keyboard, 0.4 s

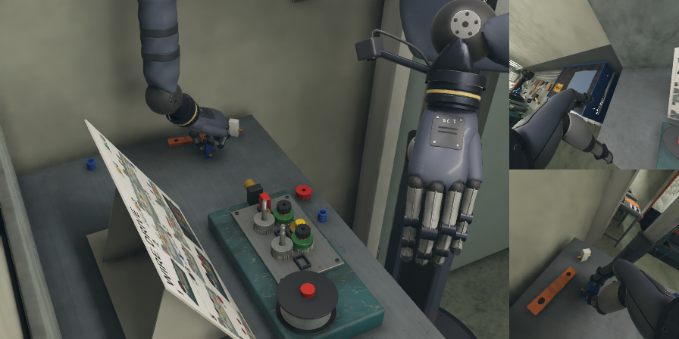R -105 826 1134, -9 98 19, 91 0 42, 9, tips 15 35 124, 24 60 125, 6 59 125, -10 40 60, -21 39 55. L 194 500 539, 0 100 0, 26 0 97, 96, tips 15 12 123, 21 -106 124, 4 -106 125, -13 -107 122, -28 -104 102. Camera 1739, 0 62 78, 100 0 0

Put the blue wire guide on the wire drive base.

R> d3 r36 s5 x9 ring 0 1 -2 little -1 2 -3
